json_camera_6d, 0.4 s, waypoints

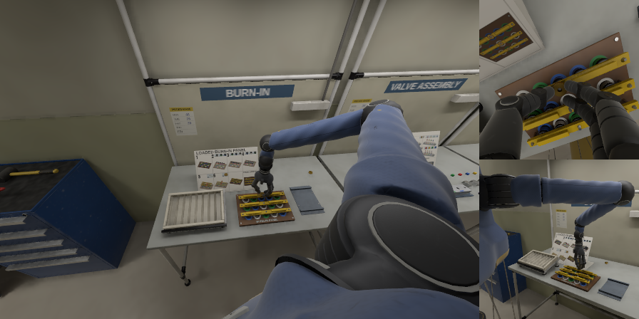R 142 206 1010, 1 78 63, 93 23 -30, 16, tips 0 -20 176, 15 18 178, -15 18 178. Base. Camera 888, 0 -77 -64
{"arm": {"position": [0.142, 0.206, 1.010], "rotation": [0.377, -0.587, 0.717, 0.926, 0.232, -0.297], "gripper": 0.016, "thumb": [0.000, -0.020, 0.176], "index": [0.015, 0.018, 0.178], "middle": [-0.015, 0.018, 0.178]}, "base": [0.000, 0.000, 0.000]}

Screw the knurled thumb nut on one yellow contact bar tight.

{"arm": {"position": [0.142, 0.206, 1.009], "rotation": [-0.373, -0.588, 0.718, 0.928, -0.245, 0.282], "gripper": 0.015, "thumb": [0.000, -0.020, 0.177], "index": [0.015, 0.018, 0.179], "middle": [-0.015, 0.018, 0.178]}, "base": [0.000, 0.000, 0.000]}
